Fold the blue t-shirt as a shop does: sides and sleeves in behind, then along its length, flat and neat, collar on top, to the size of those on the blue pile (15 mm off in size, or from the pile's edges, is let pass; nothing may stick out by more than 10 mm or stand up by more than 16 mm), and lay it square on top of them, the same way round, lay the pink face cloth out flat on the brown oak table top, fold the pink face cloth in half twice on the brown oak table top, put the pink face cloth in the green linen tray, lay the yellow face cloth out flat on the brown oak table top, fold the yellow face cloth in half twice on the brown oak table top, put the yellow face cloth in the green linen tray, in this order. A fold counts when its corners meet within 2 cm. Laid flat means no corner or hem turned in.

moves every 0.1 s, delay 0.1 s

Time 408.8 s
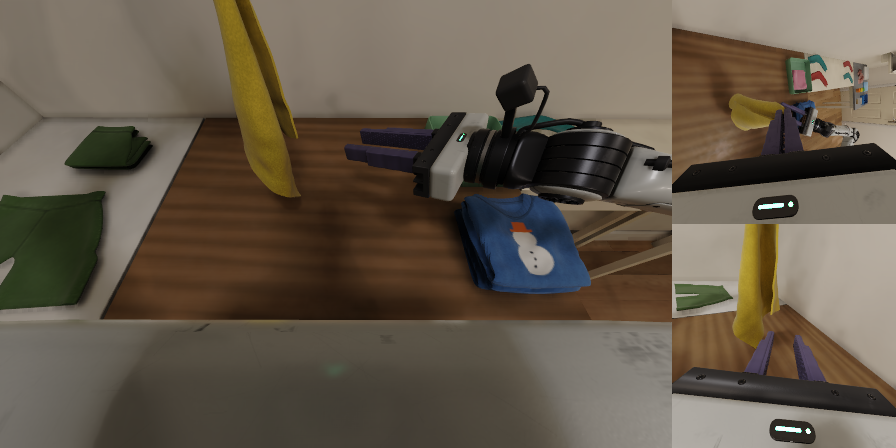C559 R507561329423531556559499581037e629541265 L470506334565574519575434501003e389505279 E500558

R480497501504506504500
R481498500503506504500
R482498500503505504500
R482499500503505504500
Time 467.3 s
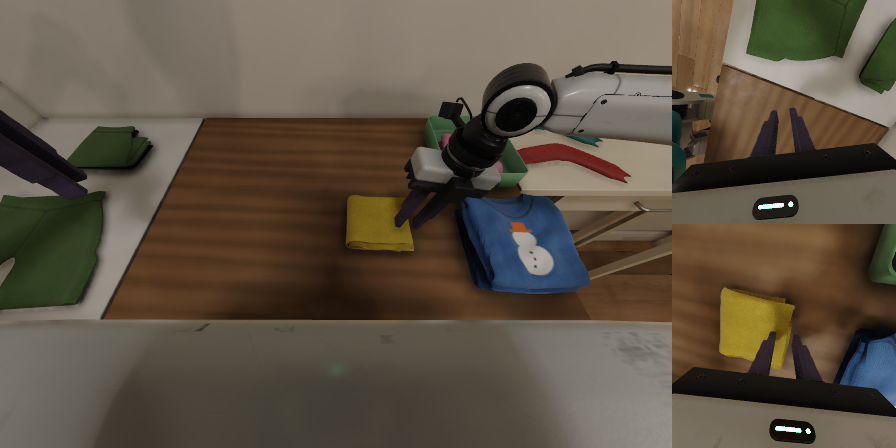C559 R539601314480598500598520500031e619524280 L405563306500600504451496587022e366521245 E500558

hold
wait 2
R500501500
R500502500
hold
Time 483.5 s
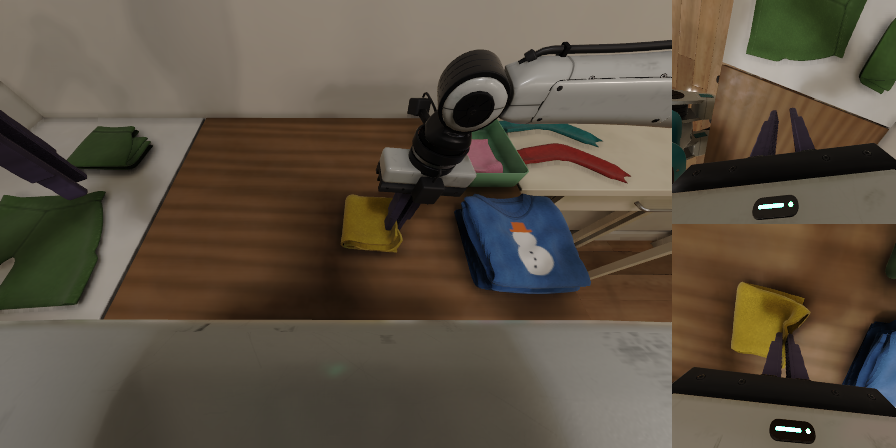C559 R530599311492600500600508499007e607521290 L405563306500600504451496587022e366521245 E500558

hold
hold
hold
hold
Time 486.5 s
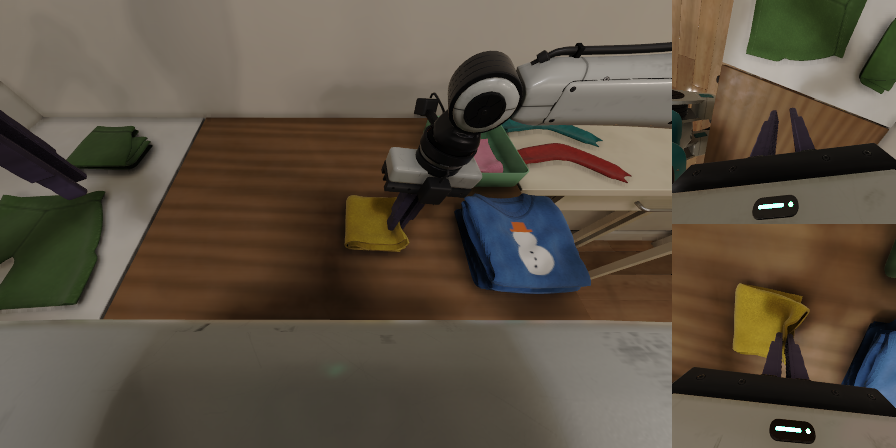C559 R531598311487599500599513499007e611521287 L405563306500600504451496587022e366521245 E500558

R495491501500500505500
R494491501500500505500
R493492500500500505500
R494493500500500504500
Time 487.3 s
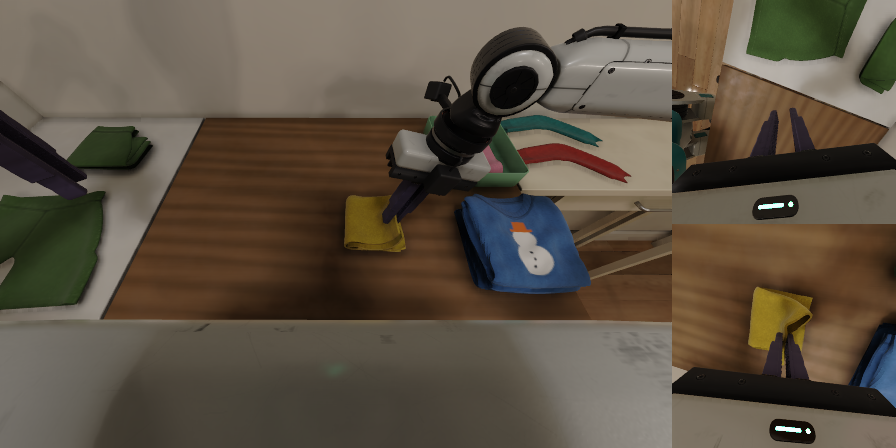C559 R528592311476597500597524499007e614521285 L405563306500600504451496587022e366521245 E500558

R497496500
R494492500500500499500
R493489500
R492489500500500499500
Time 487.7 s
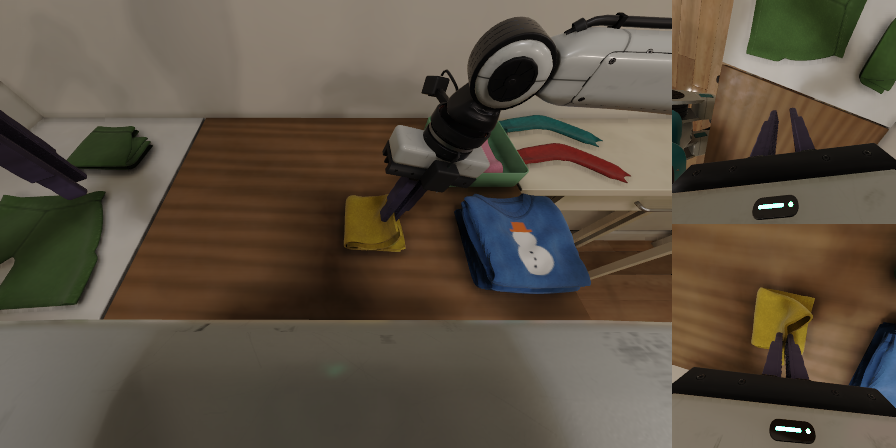C559 R526590311477597500597523499007e613520286 L405563306500600504451496587022e366521245 E500558

R491489500500500499500
R490489500500500498500
R490489500500500498500
R489489500500500498500
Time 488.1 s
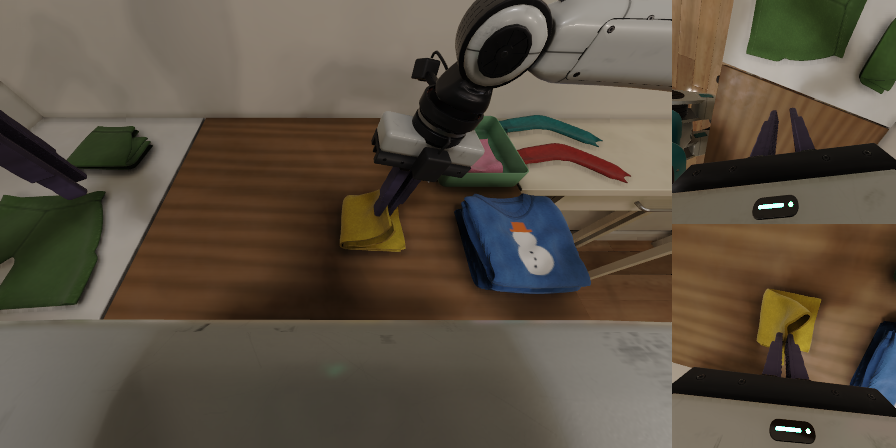C559 R522585311480598500598520499007e608517289 L405563306500600504451496587022e366521245 E500558

R488490500
R487491500500500499500
R487492500500500498500
R487493500
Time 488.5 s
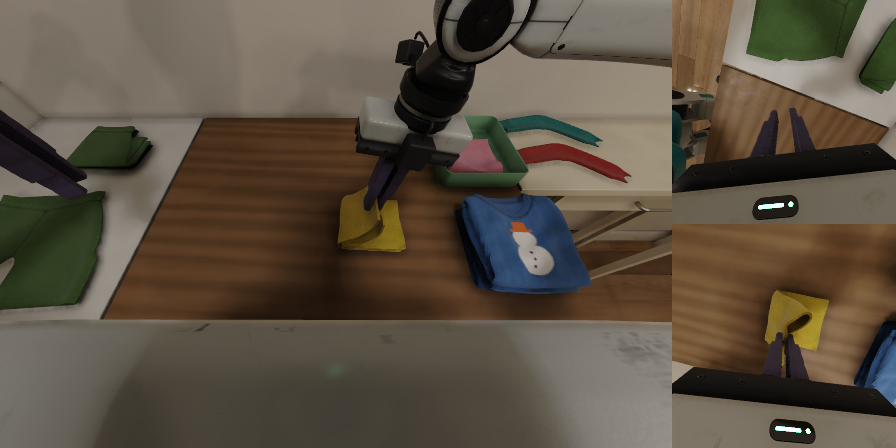C559 R516580311482598500598518499007e602514292 L405563306500600504451496587022e366521245 E500558

R487494500500500499500e483490506
R487495499500500498500
R488496500
R489497500500500499500
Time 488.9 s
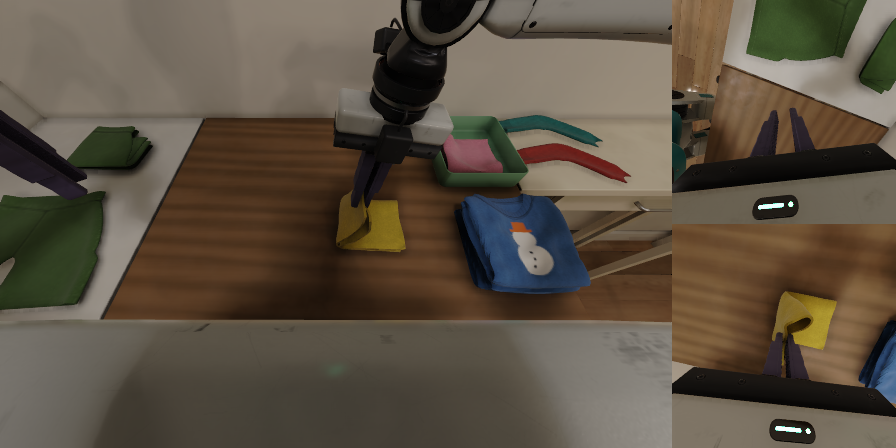C559 R511578310485599500599515499007e595510295 L405563306500600504451496587022e366521245 E500558

R494498500
hold
R500500500
hold
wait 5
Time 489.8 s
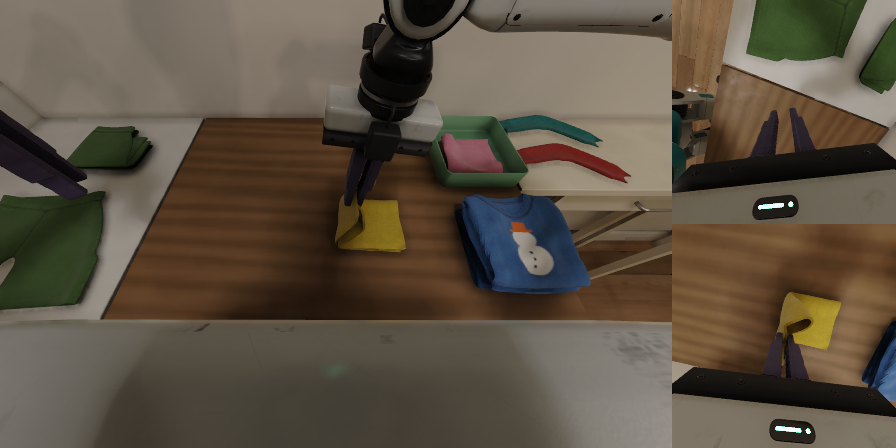C559 R508577311486599500599514499007e592509296 L405563306500600504451496587022e366521245 E500558

R505502500500500501500
R509503500500500502500
R511504500500500502500
R511505500500500503500
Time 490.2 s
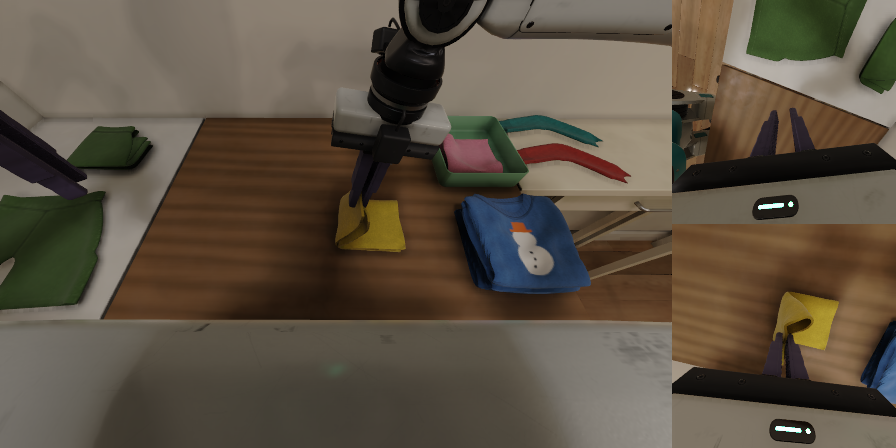C559 R512579310483599500599517499007e596511295 L405563306500600504451496587022e366521245 E500558

R512506500500500503500
R512506500500500503500
R511507500500500503500
R511508500500500503500
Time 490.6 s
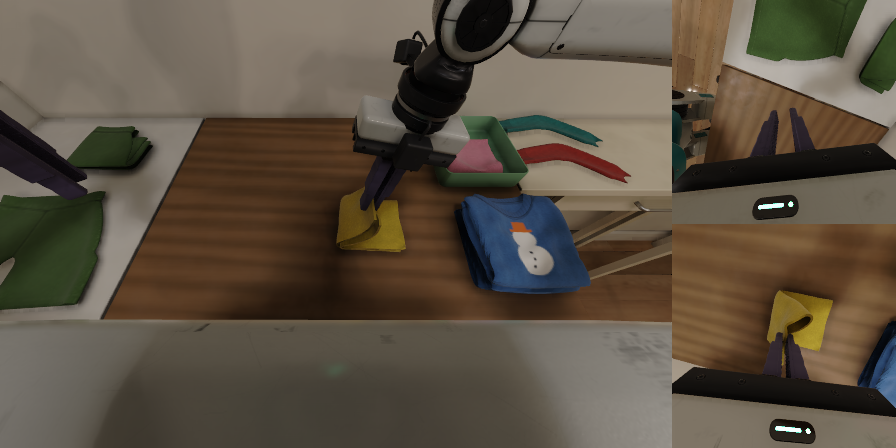C559 R516581310479598500598521499007e602514292 L405563306500600504451496587022e366521245 E500558

R511510500500500503500
R510511500500500504500
R510511500500500504500
R510512500500500504500
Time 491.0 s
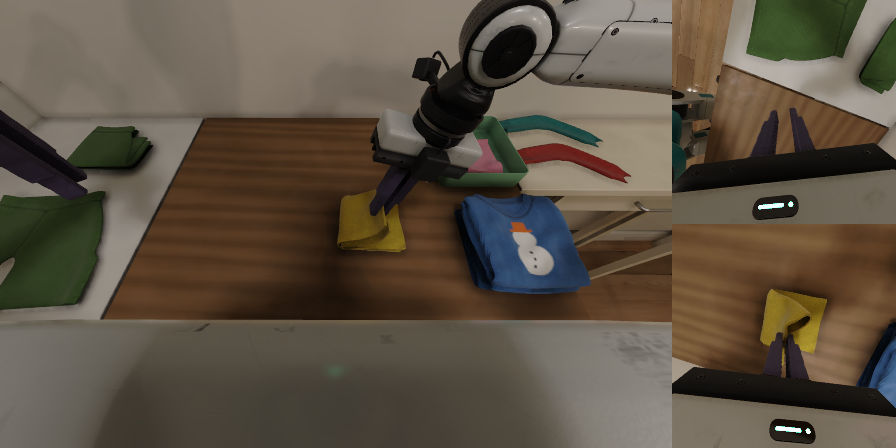C559 R521585310474597500597526499007e609518288 L405563306500600504451496587022e366521245 E500558

R509512500500500504500
R507512500500500504500
R507512500500500503500
R506513500500500503500
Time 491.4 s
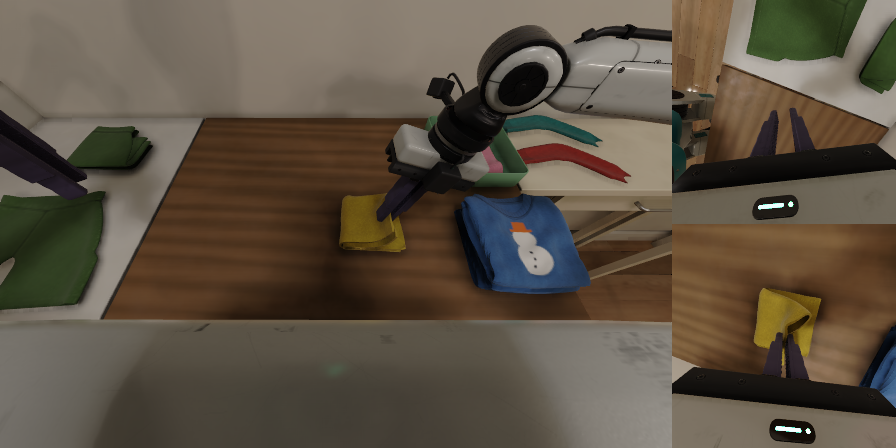C559 R525591311468595500595532499007e615523284 L405563306500600504451496587022e366521245 E500558

R505512500500500503500
R504511500500500503500
R504510500500500503500
R503510500500500503500
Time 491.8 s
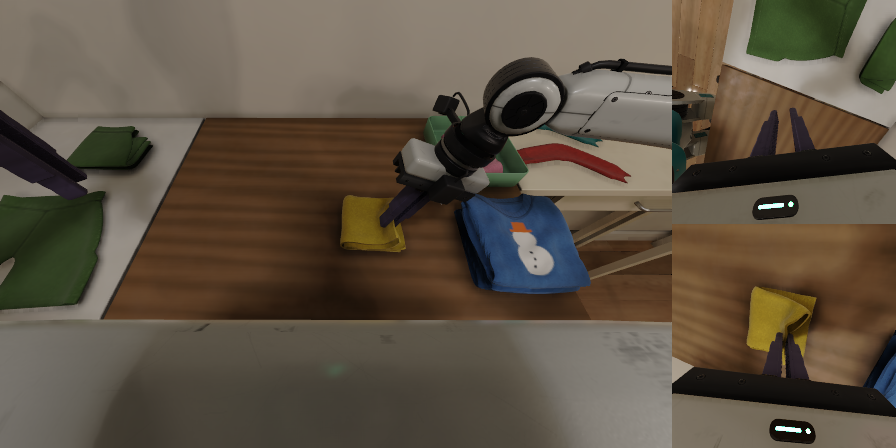C559 R527596310465593500593535499007e619527280 L405563306500600504451496587022e366521245 E500558

R502506500
hold
hold
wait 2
R500500500500500495500e492490508
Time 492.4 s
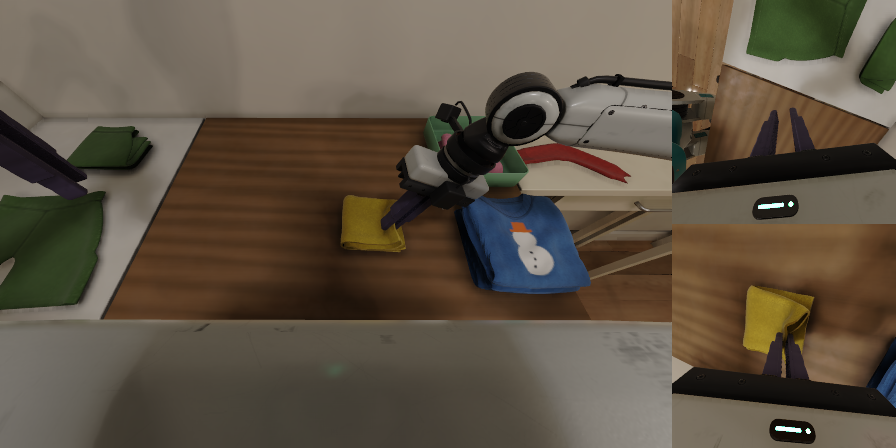C559 R528598310463593500593537499007e620529279 L405563306500600504451496587022e366521245 E500558

R500500500500500490500e484486516
R499499501500500488500
R500500500500500488506
R500500500500500492500
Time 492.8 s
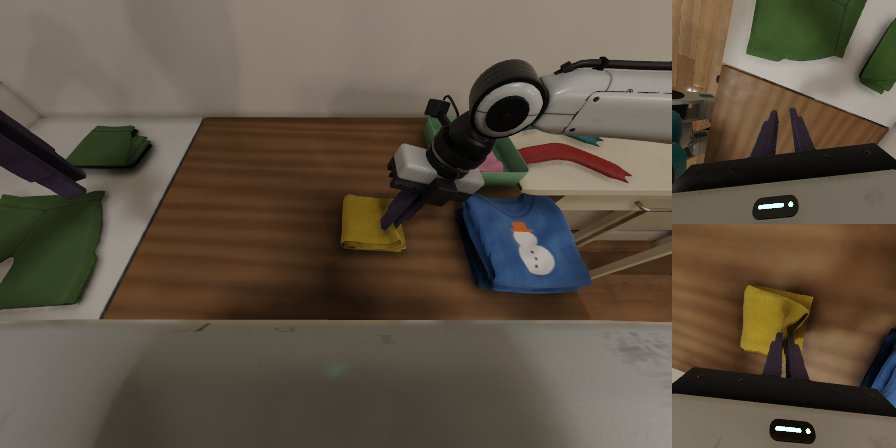C559 R527598311477597500597523499007e612523286 L405563306500600504451496587022e366521245 E500558

R500500500
hold
R500500500500500500514
hold
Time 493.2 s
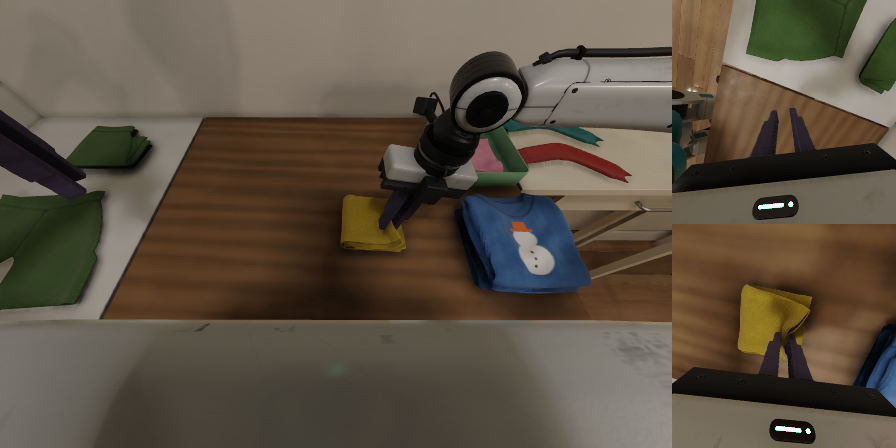C559 R528598311481598500598519499013e611522287 L405563306500600504451496587022e366521245 E500558

R500500500500500500513
hold
R500500500500500500513
hold
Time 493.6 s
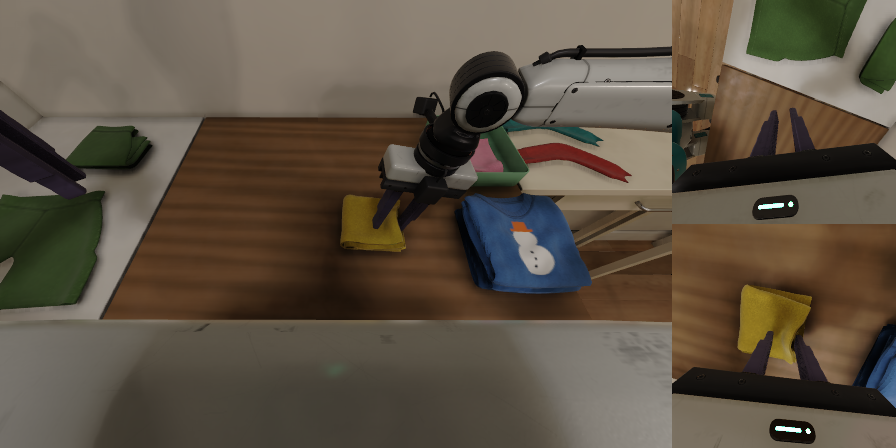C559 R528598311481598500598519499040e611522287 L405563306500600504451496587022e366521245 E500558

R500500500500500500514
hold
R500500500500500501513
hold
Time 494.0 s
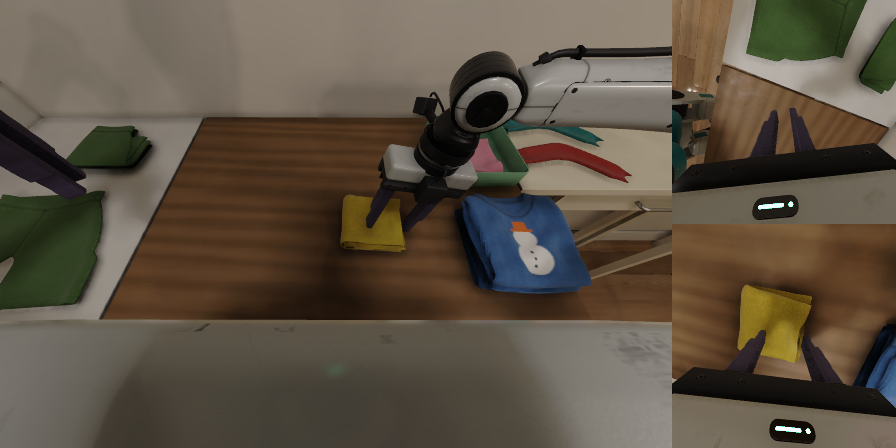C559 R528598311481598500598519499067e611522287 L405563306500600504451496587022e366521245 E500558

R500500499500500500500
hold
hold
hold
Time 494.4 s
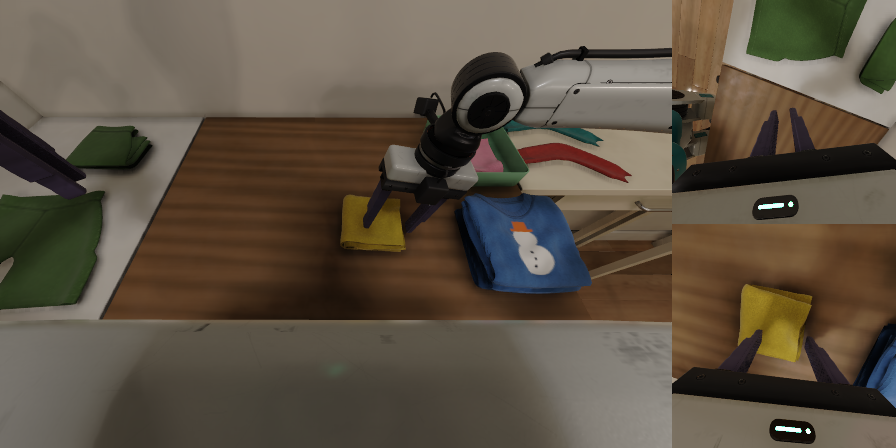C559 R528598310481598500598519499080e611523287 L405563306500600504451496587022e366521245 E500558

R502495502500500498487
R505489502500500497475
R506487502500500497500
R507489503500500497472
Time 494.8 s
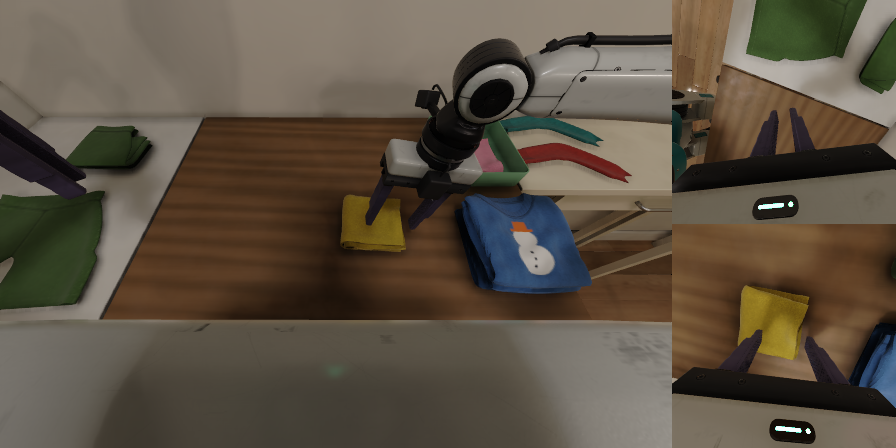C559 R529595311484599500599516499080e611521287 L405563306500600504451496587022e366521245 E500558

R509493503500500496500
R512498503500500495497
R513500503500500495500
R514500503500500495497
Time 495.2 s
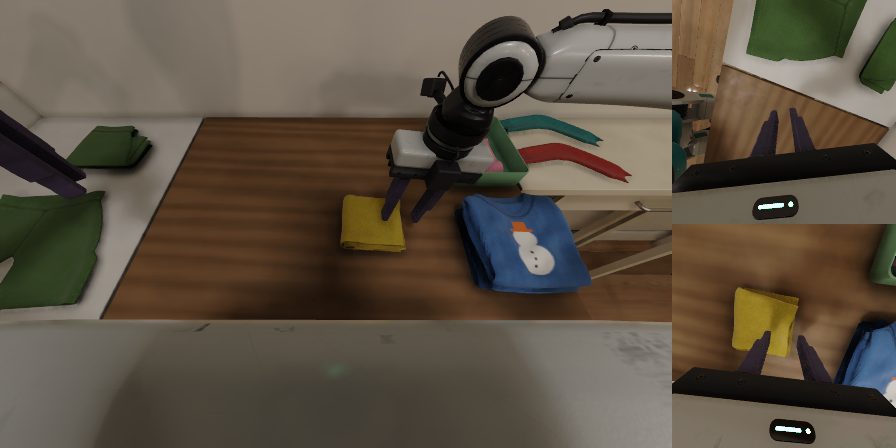C559 R533592312490599500599510499049e611519287 L405563306500600504451496587022e366521245 E500558

R514500502500500496500
R512500502500500496500
R507503501500500497500
R503507501
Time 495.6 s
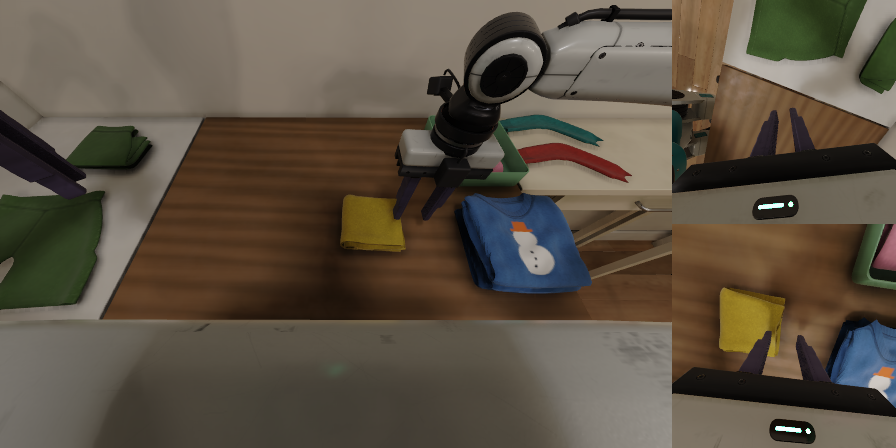C559 R539592313496600500600504499046e611518286 L405563306500600504451496587022e366521245 E500558

R501509500
R500509500
R500509499
R500508500
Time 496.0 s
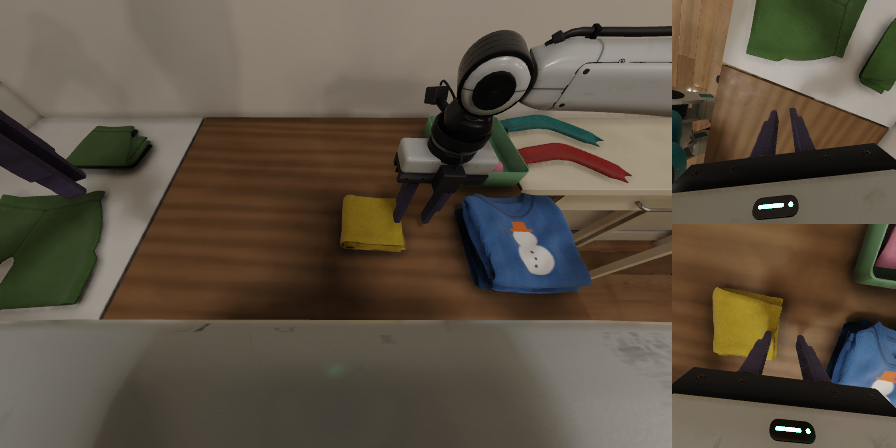C559 R539596313497600500600503499046e611520287 L405563306500600504451496587022e366521245 E500558

R500508500
R501508500
R501509500
R500508500
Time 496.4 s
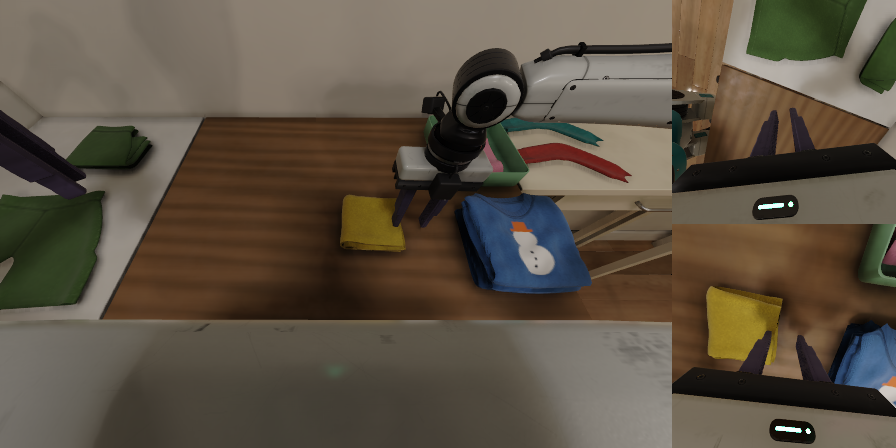C559 R540600313497600500600503499046e611521287 L405563306500600504451496587022e366521245 E500558

R500505500
hold
hold
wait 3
R501498500500500500500e501496499
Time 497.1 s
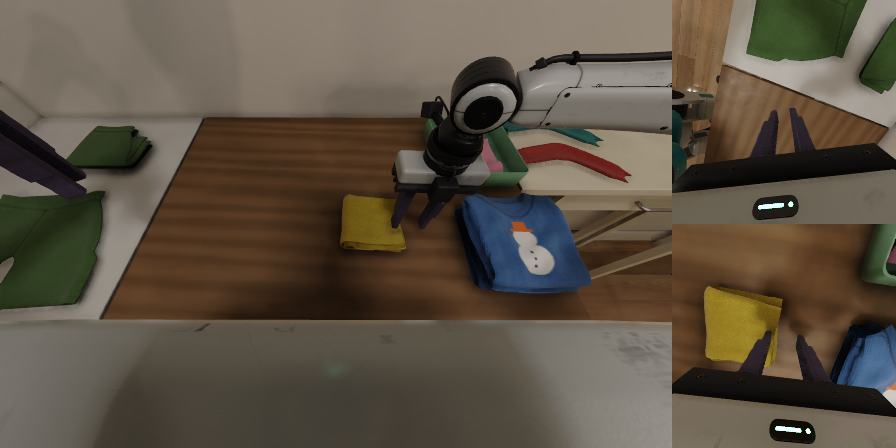C559 R539601313496600500600504499046e611523287 L405563306500600504451496587022e366521245 E500558

R501494500e502493498
R500492500500500501500
R499491500
R496492501500500503500
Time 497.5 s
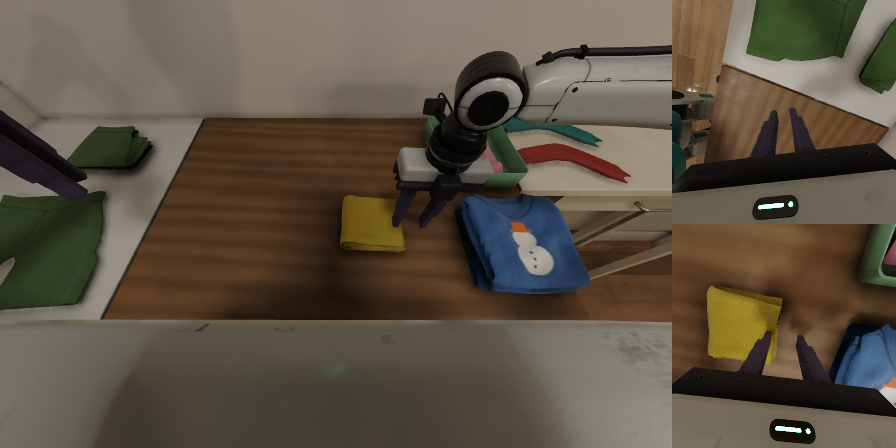C559 R540599313495600500600505499046e612521286 L405563306500600504451496587022e366521245 E500558

R493493502500500505500
R492493503500500505500
R491493503500500505500
R494496501
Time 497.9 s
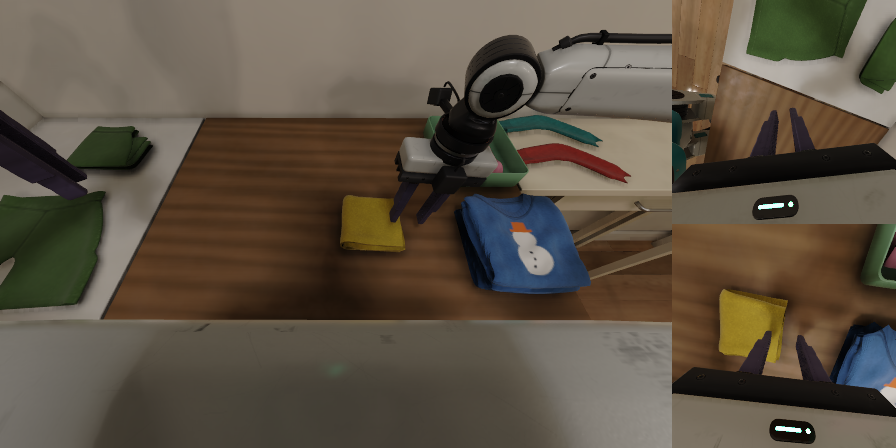C559 R536595314488599500599512499046e613521285 L405563306500600504451496587022e366521245 E500558

hold
R500500500500500501500
hold
hold
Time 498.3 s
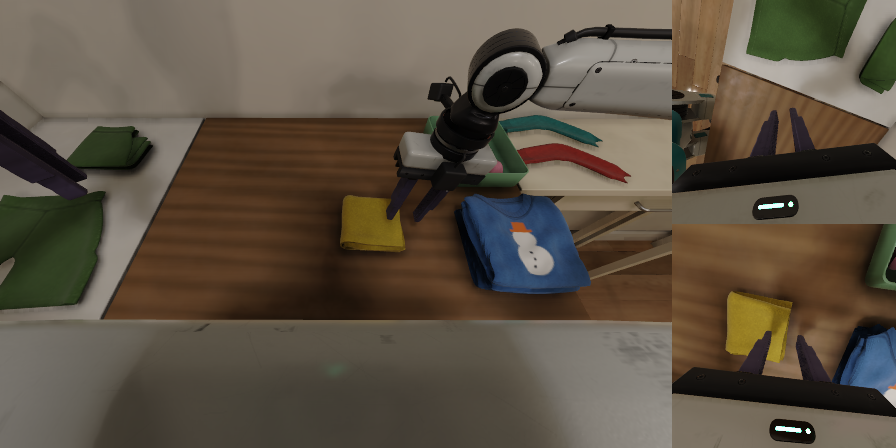C559 R536595314486599500599514499046e614521285 L405563306500600504451496587022e366521245 E500558

R499506500500500501500
R498511500500500503500
R498513500500500503500
R498513500500500503500
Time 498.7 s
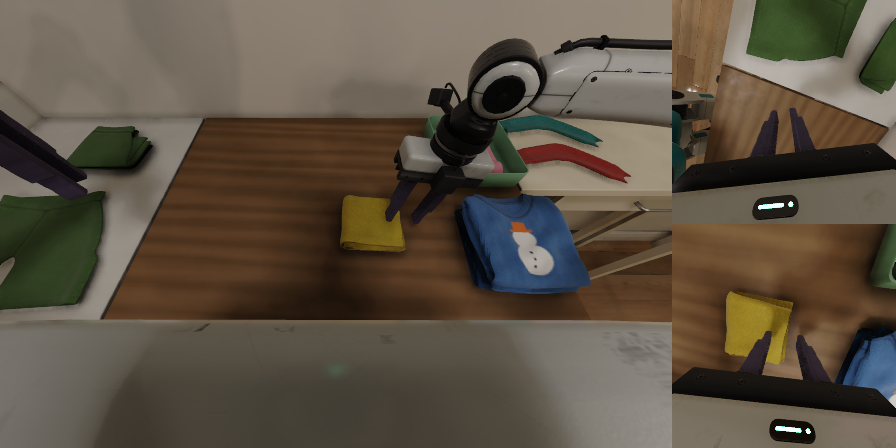C559 R535598315483599500599517499046e615524284 L405563306500600504451496587022e366521245 E500558

R498510500
R500506500
R500504500
R500504500
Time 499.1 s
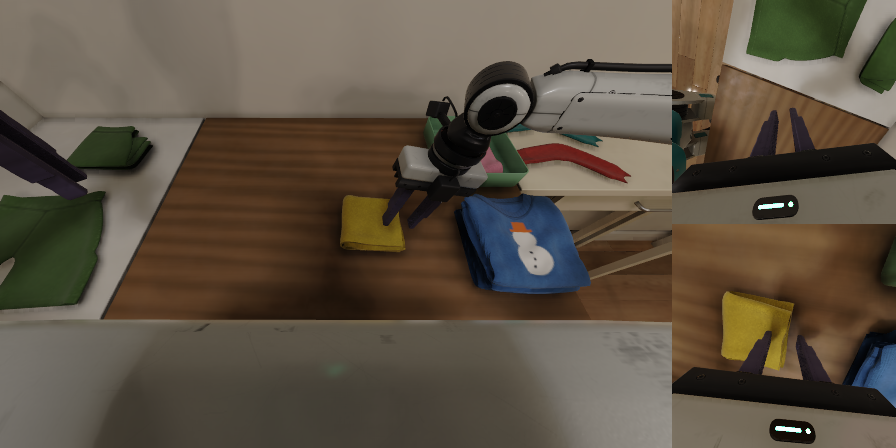C559 R534601314481598500598519499046e615525284 L405563306500600504451496587022e366521245 E500558

R500504500
R500505500
hold
hold
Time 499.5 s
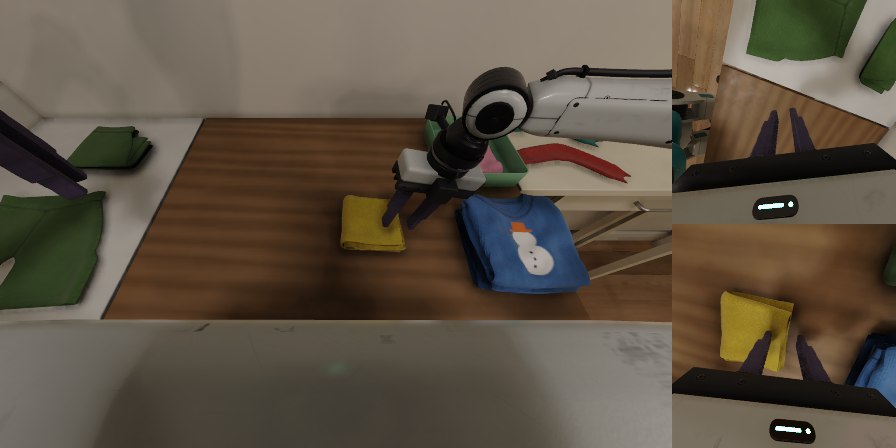C559 R534603315481598500598519499046e615526284 L405563306500600504451496587022e366521245 E500558

hold
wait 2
R500503500500500500495
hold
R499504500500500500490
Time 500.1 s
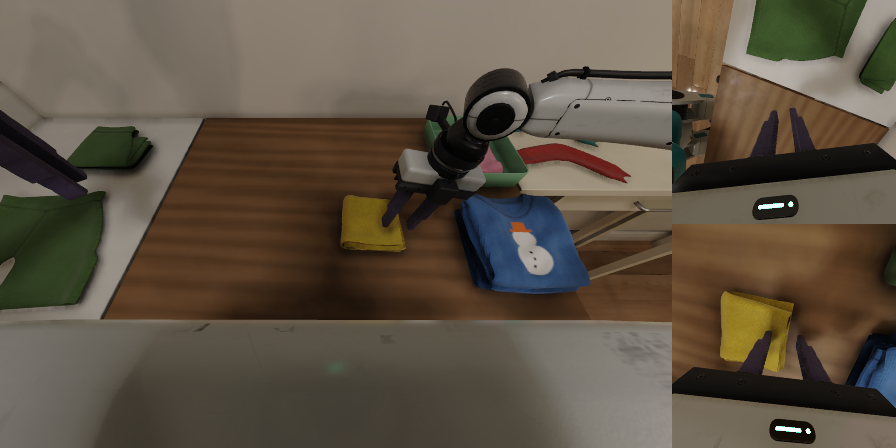C559 R534603315480598500598520499046e616526284 L405563306500600504451496587022e366521245 E500558

R498504500500500501500
R498504499500500502492
R499504499500500502500
R499504500499500502494
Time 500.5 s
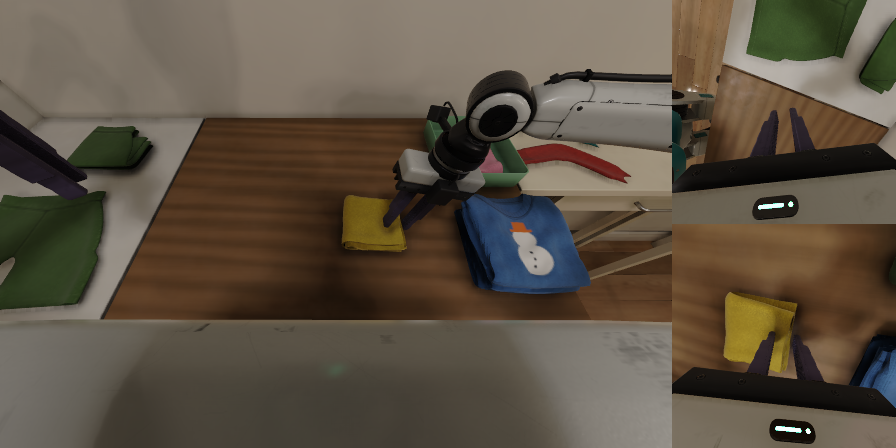C559 R533603315477597501597523499033e617527283 L405563306500600504451496587022e366521245 E500558

R498504500499500502500
R499505499500500502492
R498504499500500503500
R499505499499500502495
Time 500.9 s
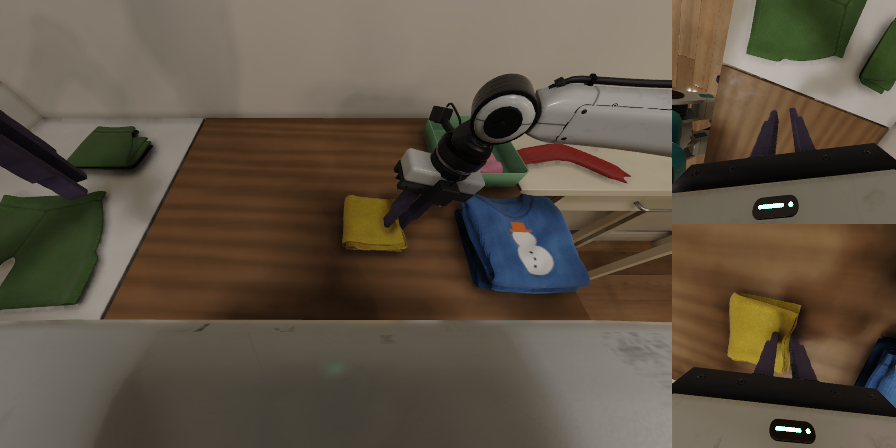C559 R532603315472596501596528500021e618528282 L405563306500600504451496587022e366521245 E500558

R498504499499500501500
R498504499499500500492
R498504500
R497505500500500499494
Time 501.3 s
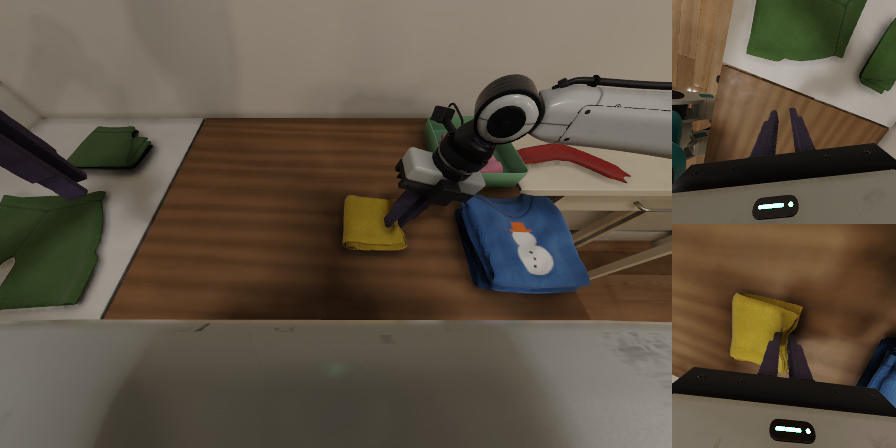C559 R532602315470595500595530499014e618529281 L405563306500600504451496587022e366521245 E500558

R497504500
R498505500
R498505500
R498504500500500500495
